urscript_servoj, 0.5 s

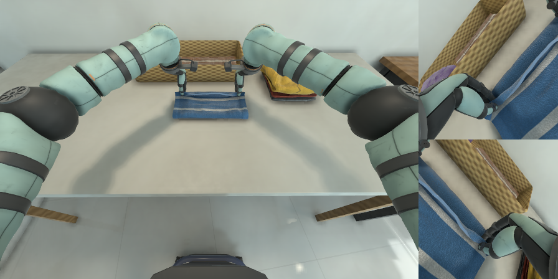R joints 103 39 -69 57 96 -86 66, 734 -112 39, -19 -1 -98, 98 4 -19, 3, tips 14 32 104, 18 48 105, 4 48 105. L joints 103 36 -67 55 95 -87 64, 736 100 40, -19 2 -98, -98 6 19, 2, tips 13 -33 104, 17 -48 105, 3 -47 104. Torso joints 98. Base. Head 0 34. Camera 258 0 400, 58 0 -81, 0 -100 0
servoj([1.8025, 0.6743, -1.2002, 1.0035, 1.6737, -1.5002, 1.1460]) # right
rq_move(245) # right
set_thumb([0.014, 0.032, 0.104]) # right
set_index([0.018, 0.048, 0.105]) # right
set_middle([0.004, 0.048, 0.105]) # right
servoj([1.8007, 0.6318, -1.1649, 0.9629, 1.6510, -1.5171, 1.1214]) # left
rq_move(248) # left
set_thumb([0.013, -0.033, 0.104]) # left
set_index([0.017, -0.048, 0.105]) # left
set_middle([0.003, -0.047, 0.104]) # left
set_torso([0.098])
set_base([0.000, 0.000, 0.0000])
set_head([-0.0009, 0.5998])

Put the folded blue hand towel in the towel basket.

servoj([1.7831, 0.7241, -1.2101, 1.1195, 1.5409, -1.4060, 1.2101]) # right
rq_move(176) # right
set_thumb([0.013, 0.022, 0.104]) # right
set_index([0.018, 0.057, 0.105]) # right
set_middle([0.004, 0.057, 0.105]) # right
servoj([1.7785, 0.6859, -1.1779, 1.0906, 1.5212, -1.4247, 1.1899]) # left
rq_move(180) # left
set_thumb([0.013, -0.022, 0.105]) # left
set_index([0.017, -0.056, 0.105]) # left
set_middle([0.003, -0.056, 0.105]) # left
set_base([0.000, 0.000, -0.0001])
set_head([-0.0009, 0.6014])
